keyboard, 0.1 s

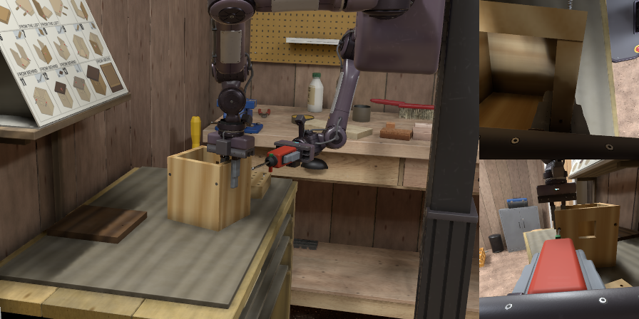R 121 464 1768, -52 -1 -86, -86 0 52, 42. L -13 472 1547, -1 100 -1, 85 0 -52, 16. Base. Camera 595, 1 26 97, 100 -2 0

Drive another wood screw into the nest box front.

R> a1 x10 L> x15
